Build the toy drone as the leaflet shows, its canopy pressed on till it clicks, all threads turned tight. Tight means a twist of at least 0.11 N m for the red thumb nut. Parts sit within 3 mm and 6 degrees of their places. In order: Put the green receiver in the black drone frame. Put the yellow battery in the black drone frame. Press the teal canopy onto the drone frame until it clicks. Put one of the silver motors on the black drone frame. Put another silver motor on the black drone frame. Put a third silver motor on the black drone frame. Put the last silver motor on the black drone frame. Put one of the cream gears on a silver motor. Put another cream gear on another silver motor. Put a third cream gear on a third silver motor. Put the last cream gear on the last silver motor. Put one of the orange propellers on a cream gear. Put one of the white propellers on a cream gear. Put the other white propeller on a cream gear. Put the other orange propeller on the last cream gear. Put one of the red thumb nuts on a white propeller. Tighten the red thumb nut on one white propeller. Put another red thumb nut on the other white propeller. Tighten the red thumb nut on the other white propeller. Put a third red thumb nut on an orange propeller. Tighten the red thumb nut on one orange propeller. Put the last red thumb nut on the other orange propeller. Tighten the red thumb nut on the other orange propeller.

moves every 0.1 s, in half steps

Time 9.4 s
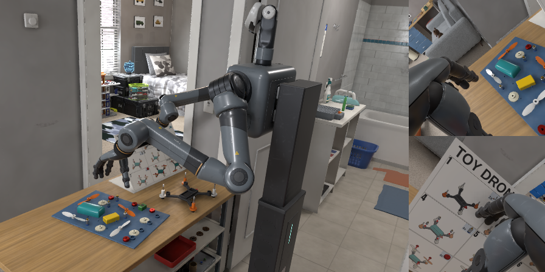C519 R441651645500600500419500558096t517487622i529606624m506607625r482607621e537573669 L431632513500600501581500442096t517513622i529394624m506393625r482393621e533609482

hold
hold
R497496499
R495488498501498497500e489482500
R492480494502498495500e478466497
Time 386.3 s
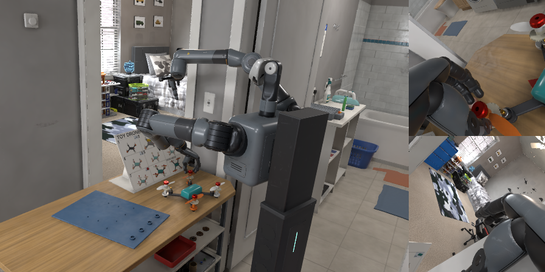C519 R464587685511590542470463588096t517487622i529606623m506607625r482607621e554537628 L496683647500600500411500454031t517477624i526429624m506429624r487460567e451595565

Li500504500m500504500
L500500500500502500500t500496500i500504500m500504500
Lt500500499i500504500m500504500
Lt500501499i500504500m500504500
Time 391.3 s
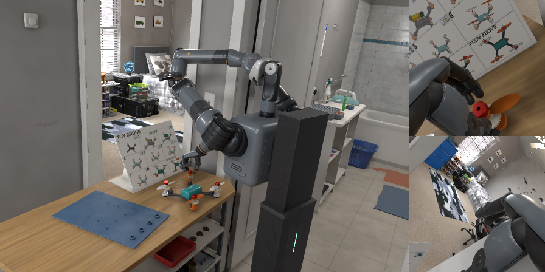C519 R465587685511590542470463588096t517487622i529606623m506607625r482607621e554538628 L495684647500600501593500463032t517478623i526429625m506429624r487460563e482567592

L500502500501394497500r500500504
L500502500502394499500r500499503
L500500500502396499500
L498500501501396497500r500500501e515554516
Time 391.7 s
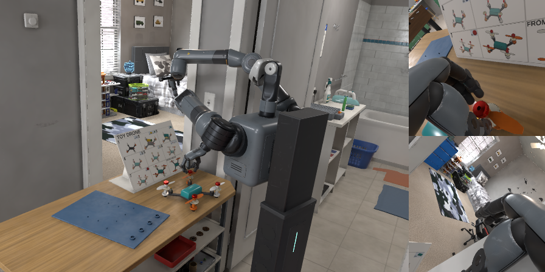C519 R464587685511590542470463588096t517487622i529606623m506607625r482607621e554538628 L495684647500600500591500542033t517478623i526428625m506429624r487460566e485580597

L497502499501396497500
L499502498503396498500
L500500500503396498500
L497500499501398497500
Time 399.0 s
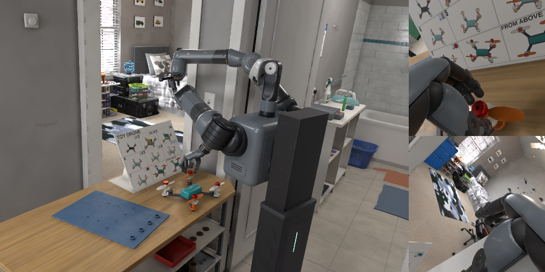C519 R464587685511590542470463588096t517487622i529606623m506607625r482607621e554537628 L495684647500600500599500513033t517478624i526428625m506428625r487460566e485576596

L498500501501394497500r500500501
L500500500503396498500
L499502498502396499500
L497500499502396499500
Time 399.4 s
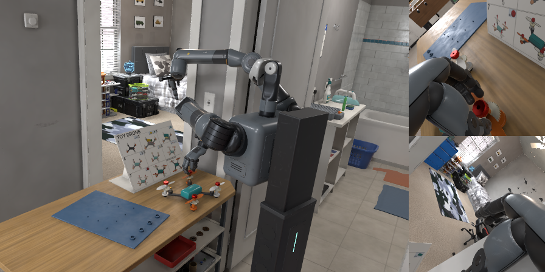C519 R464587685511590542470463588096t517487622i529606623m506607625r482607621e554537628 L495684647500600500559500581033t517478624i526428625m506428625r487460567e486590599

L500500500503398498500
L497502499503398498500
L497502499503396498500
L499502498503396498500
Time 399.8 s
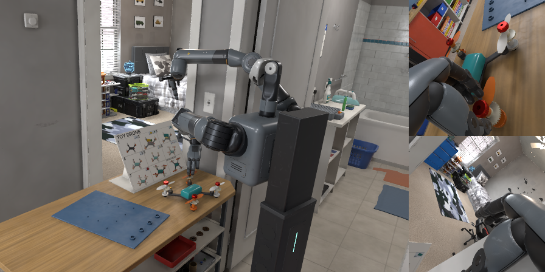C519 R464587685511590542470463588096t517487622i529606623m506607625r482607621e554537628 L495684648500600500483500599033t517478624i526428625m506428625r487460567e483601597

L499502498503396498500
L499502498503396498500e432500453
L499500498502396496500
L502500499503396498500
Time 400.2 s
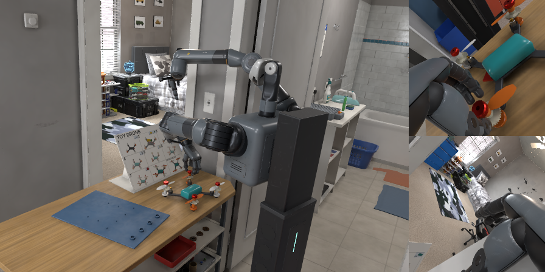C519 R464587685511590542470463588096t517487622i529606623m506607625r482607621e554538628 L495684647500600499418500557033t517478624i526428625m506428625r487460567e469603587

L502500499503394498500
L502498499505394497500
L502498499506400498500
L503498498506418498500
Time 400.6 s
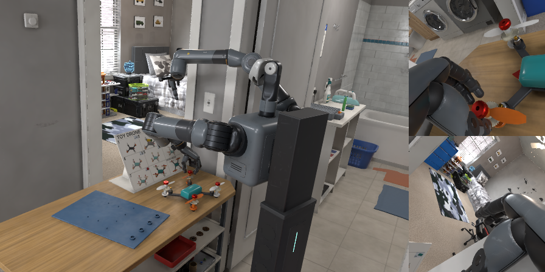C519 R464587685511590542470463588096t517487622i529606623m506607625r482607621e554538628 L496684647499600499402499481033t517478624i526428625m506428625r487460567e455600570

L503498498503442498500
L503498501503470498500
hold
hold
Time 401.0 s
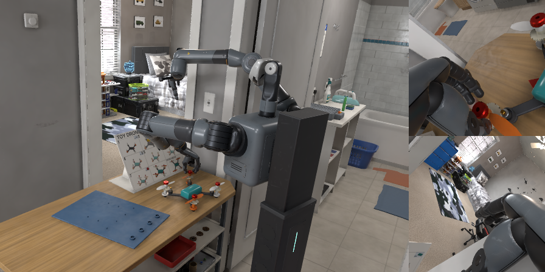C519 R464587685511590542470463588096t517487622i529606623m506607625r482607621e554538628 L496684647500600500411500454033t517478624i526428625m506428625r487460567e451597565

L502500499
hold
hold
L502500499
L501500497
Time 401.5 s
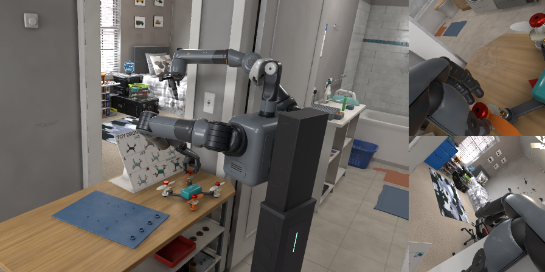C519 R464587685511590542470463588096t517487622i529606623m506607625r482607621e554538628 L496684647500600500411501455033t517478624i526428625m506428625r487460567e451597565

hold
hold
hold
Lt500494500i499507500m500506500
hold
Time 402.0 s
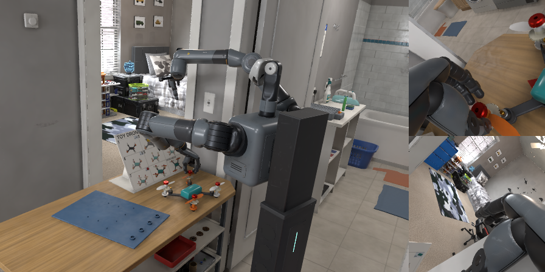C519 R464587685511590542470463588096t517487622i529606623m506607625r482607621e554538628 L496684647500600500411501455028t517475624i525431625m506431625r487460567e451597564

Li499508499m500506500
L500498500498502501500t500500499i500503499m500501499
Lt501491497i500505498m500503498r500500499
L503500501500502500500t502481494i499509497m500508496r500500497
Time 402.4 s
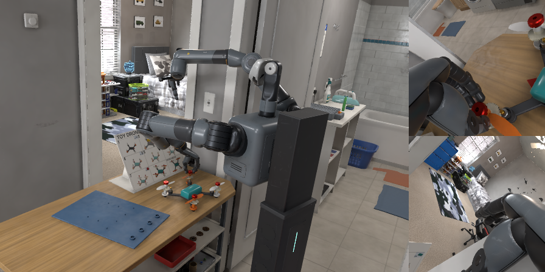C519 R464587685511590542470463588096t517487622i529606623m506607625r482607621e554538628 L496684647500600500410500456019t517472623i525437624m506435623r487460566e451597565

Lt503469488i499515495m500514494
L502498499500506500500t505463484i498519493m500516493r500500497
L500498500500524500500t504465484r500500497
L500500500498548501500t504467485r500500497
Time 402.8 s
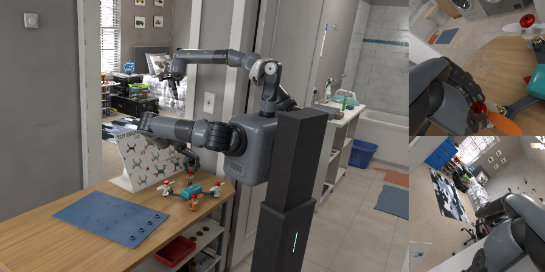C519 R464587685511590542470463588096t517487622i529606623m506607625r482607621e554538628 L496684647500600500405500468015t517469623i525438624m506436623r487460562e452598566

L498500501499576503500t503471488i499516494m500514494r500500497
L499500503498598504500t503476491i499513496m500512496r500500497
L499500503497606502500t503480493i499510497m500509497
L501500502497608502500t502484495i499509498m500508498r500499498
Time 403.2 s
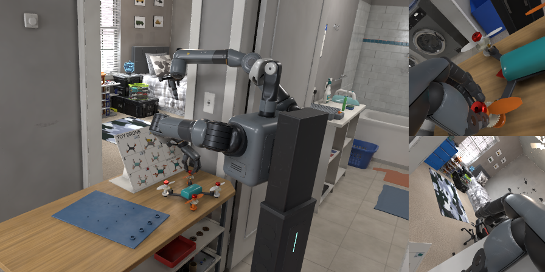C519 R464587685511590542470463588096t517487622i529606623m506607625r482607621e554538628 L495684647501600501408501540016t517469623i525438624m506436624r487460559e462603580

L501500502498610504500t501487496i499507498m500506498r500499498
L500500500498610504500t500489497i500506498m500505498
L500500500498608504500t500491497i500505498m500504498r500499499
L503500501498608504500m500503499
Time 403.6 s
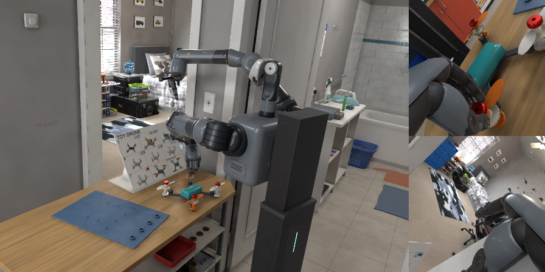C519 R464587685511590542470463588096t517487622i529606623m506607625r482607621e554538628 L495684647501600501467500594017t517471623i525438624m506437623r487458557e478603594

L503498501499610506500t501487496i500506498m500504498r500499499e549462533
L500498500499610506500t501481495i499509498m500506498
L500498500498610504500t502477493i499511497m500509497
L500498500498610504500t502477492i499511496
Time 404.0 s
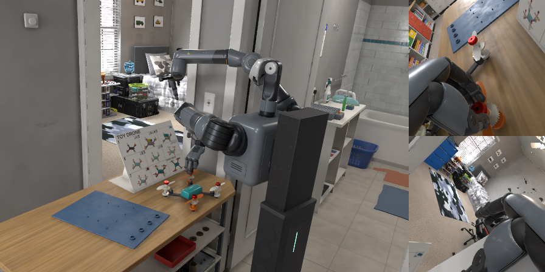C519 R465587685511590542470463588096t517487622i529606623m506607625r482607621e554537628 L496684648501600500547499588016t517470623i525438625m506437624r486458556e486594599

L499498498498610504500i499512496m500510497
L499498498498610504500t501481494i499511496m500509497
L499498498499610503500t501483495i499510497m500508497
L499498498499608503500t500485496i499508498m500507498
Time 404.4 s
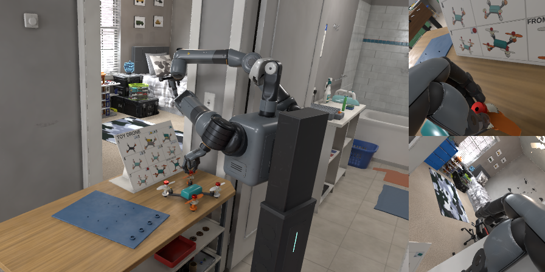C519 R465587685511590542470463588096t517487622i529606623m506607625r482607621e554537628 L495684647501600500597499524016t517470623i525438625m506437624r486458556e485581597

L499500498498608504500t500487497i499507498m500506498
L501500497498608504500t500489497i500506498m500505498
L501500497499610503500t500491498m500503499r500499500
L499500498498610501500t500493498i500504499e480448468
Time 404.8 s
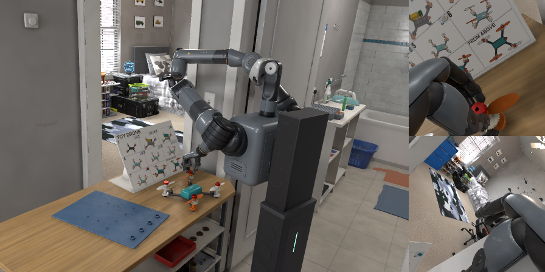C519 R465587685511590542470463588096t517487622i529606623m506607625r482607621e554537628 L496685647500600500583500445017t517471623i525438625m506437624r486457556e481568592

L498500497497608502500m500503499
L498500497499604503500
L498500497498586501500t500492498i500505498
L498500497498562501500t500491498i500506498m500504498
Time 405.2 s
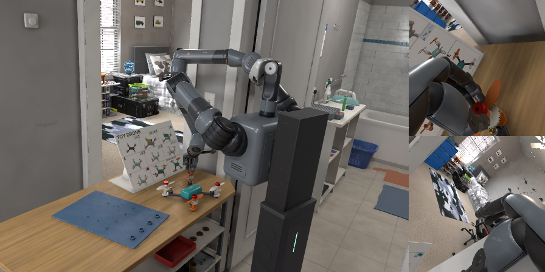C519 R464587685511590542470463588096t517487622i529606623m506607625r482607621e554537628 L496685647500600500528500404017t517471623i525438625m506436624r486457556e477561586

L499500498500532500500t500490498
L499500498500510500500t500488497i500507498m500505498
Lt500487497m500506498
Lt500488497
